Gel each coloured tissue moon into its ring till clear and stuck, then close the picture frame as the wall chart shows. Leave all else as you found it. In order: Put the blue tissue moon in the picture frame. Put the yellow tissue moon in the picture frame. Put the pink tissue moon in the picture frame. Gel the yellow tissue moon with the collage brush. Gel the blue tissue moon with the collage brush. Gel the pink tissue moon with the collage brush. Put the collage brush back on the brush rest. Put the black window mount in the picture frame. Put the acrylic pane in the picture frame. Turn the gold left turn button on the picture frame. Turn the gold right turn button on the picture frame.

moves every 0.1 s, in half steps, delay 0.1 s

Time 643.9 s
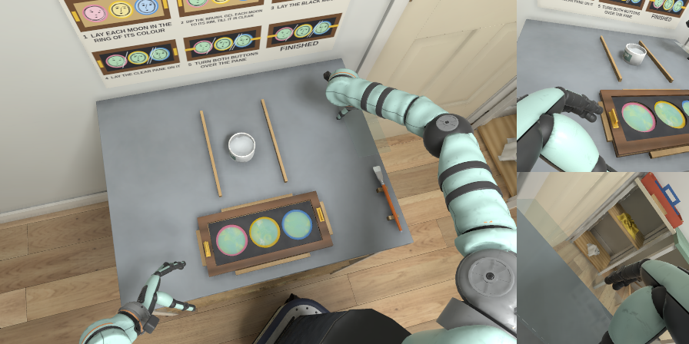C568 R586740390502600496597499525081t513481598i517593603m503596602e602662332 L471713266581559510531473409081t513510603i518411604m503411606e463689170

hold
hold
Rt500501500
hold
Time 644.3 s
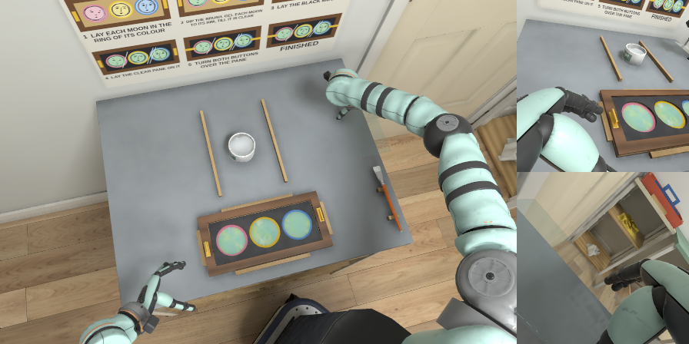C568 R586740390502600496597499525081t513481599i517592603m503594603e602662332 L471713266581559510531473409081t513510603i518411604m503411606e463689170

hold
hold
hold
hold
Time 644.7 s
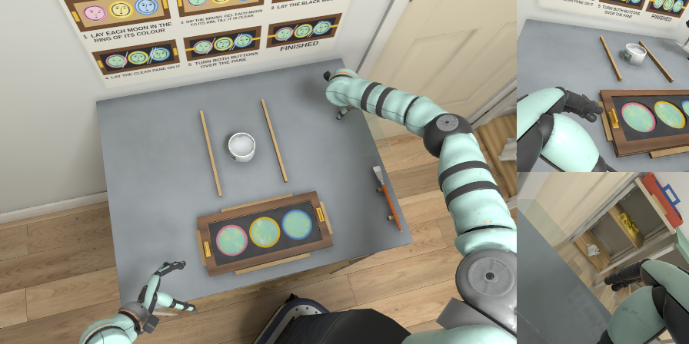C568 R586740390502600496597499525081t513481599i517592603m503594603e602662332 L471713266581559510531473409081t513510603i518411604m503411606e463689170

hold
hold
hold
hold
